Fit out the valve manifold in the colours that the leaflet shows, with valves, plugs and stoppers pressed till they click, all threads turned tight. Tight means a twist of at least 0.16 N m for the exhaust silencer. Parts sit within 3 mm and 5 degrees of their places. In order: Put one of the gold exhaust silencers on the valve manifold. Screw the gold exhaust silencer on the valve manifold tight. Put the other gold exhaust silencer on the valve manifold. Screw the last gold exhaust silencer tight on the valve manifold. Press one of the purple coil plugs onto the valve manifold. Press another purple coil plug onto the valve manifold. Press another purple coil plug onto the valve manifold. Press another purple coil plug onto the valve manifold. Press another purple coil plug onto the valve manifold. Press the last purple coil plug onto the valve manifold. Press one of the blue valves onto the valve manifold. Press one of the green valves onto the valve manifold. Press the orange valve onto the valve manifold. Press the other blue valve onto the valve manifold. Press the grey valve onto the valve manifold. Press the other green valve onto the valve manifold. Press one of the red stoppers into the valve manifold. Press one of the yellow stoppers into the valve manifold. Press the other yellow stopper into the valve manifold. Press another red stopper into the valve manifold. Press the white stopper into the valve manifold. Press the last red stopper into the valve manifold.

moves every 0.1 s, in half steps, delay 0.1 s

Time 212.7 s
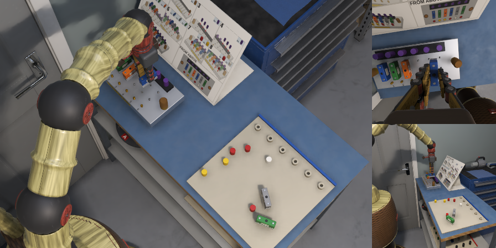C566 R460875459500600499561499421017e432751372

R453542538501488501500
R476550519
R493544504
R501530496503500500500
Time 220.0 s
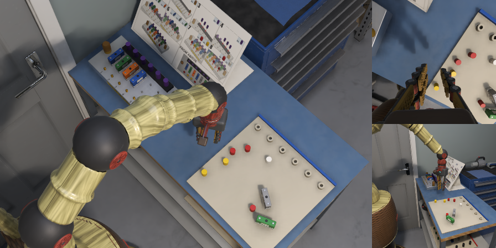C566 R513885404499600501598501480030e454748348

R576508417499478499500
R576508417498478496500
R577510416498476496500
R577510416499476499500
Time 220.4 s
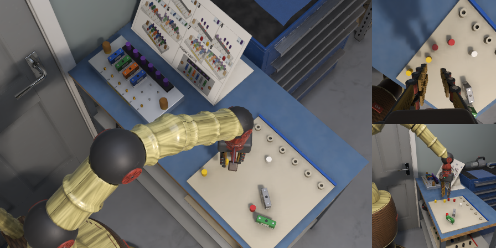C566 R529888387500600500600500497030e462750342

R577510419499478499500
R572510425499480499500
R562510432499480499500
R548508446500484497500
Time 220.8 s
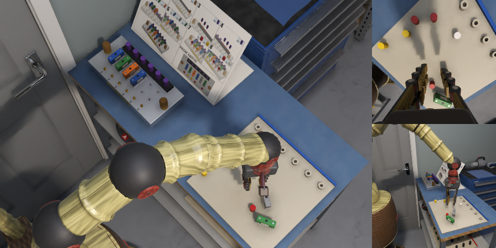C566 R545891371499600500599501513030e471754337

R537504461500488497500
R523502475
R512500487499498499500
R503498494
